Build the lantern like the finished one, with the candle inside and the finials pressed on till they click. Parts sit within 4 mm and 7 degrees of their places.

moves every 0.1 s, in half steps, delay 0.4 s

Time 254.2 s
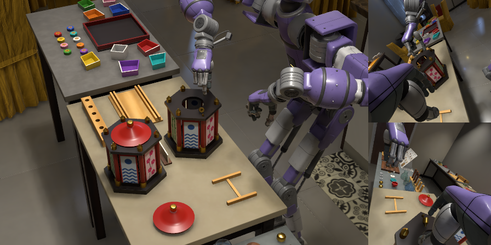C538 R512764640507596473468477408028t515516625i515573626m506544574r490540566e497705746 L555760591500600500569500428031t515476625i524430625m506430626r490459566e643722572

R495502493482528481500t500504500i500498500r500501500
R495502493482526478500t500500501i500504501m500500501r500500501
R494502492482526478500t500501500
R494504492482526478500e501540496
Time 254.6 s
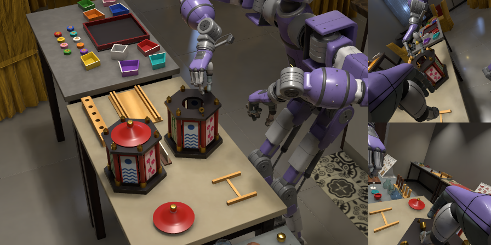C538 R511764638511590458446470421018t515522624i515565625m506544573r490540565e495718748 L555760591500600500569500428031t515476625i524430625m506430626r490459566e643722572

R497506492483526477500
R497506492483524474500
R495510493483522474500
R494512492483522474500
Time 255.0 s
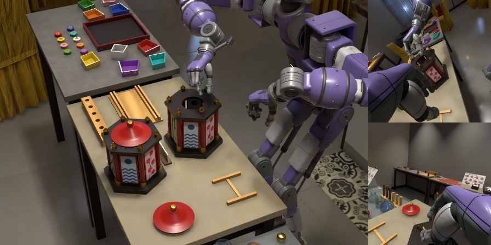C538 R510764636514583446429470436017t515524625i515568626m506543574r490540566e495726749 L555760591500600500569500428031t515476625i524430625m506430626r490459566e643722572

R495514490483522474500
R495516490484520472500
R494518492483520471500e508538497
R494516495486516474500
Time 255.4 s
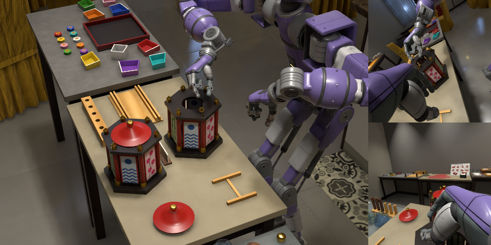C538 R509765634518572433414478453017t515525624i515569626m506544574r490540566e496734748 L555760591500600500569500428031t515476625i524430625m506430626r490459566e643722572

R497512494491512481500
R498506496494508489500
hold
R500502500
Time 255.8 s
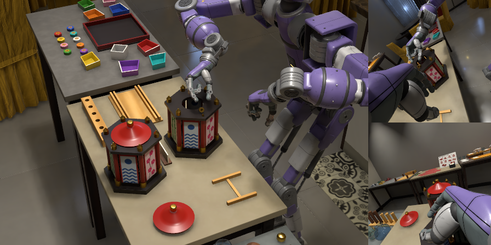C538 R508767631520560422405492469017t515525624i515569626m506544574r490540566e497743747 L555760591500600500569500428031t515476625i524430625m506430626r490459566e643722572

hold
hold
R501510499
R500528497
